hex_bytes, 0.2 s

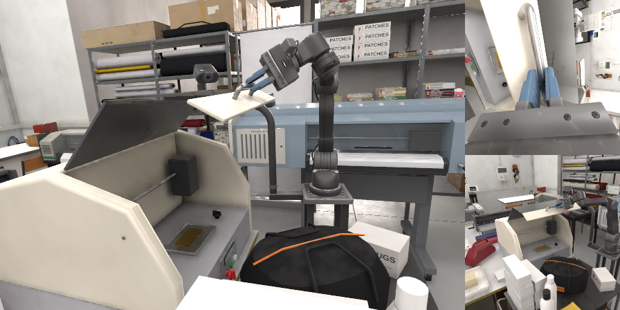R 51 6 728, -89 45 -11, -46 -87 16, 12. Camera 461, -2 25 97, 100 6 0

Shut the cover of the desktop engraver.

7D05B889789D7D584CE99
